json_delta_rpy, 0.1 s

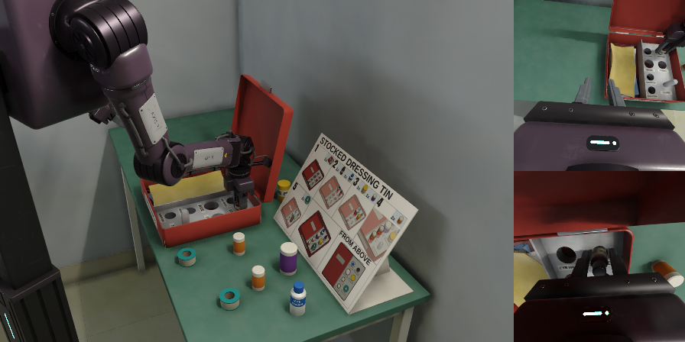R 484 -128 45, 0 0 -100, -43 -90 0, 37. L 391 258 237, 64 -31 -71, -44 -90 0, 30. Base. Camera -375 -934 868, 65 56 -51, 65 -76 0

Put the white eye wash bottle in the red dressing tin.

{"right": {"position": {"x": -0.2, "y": 0.3, "z": 7.5}}}
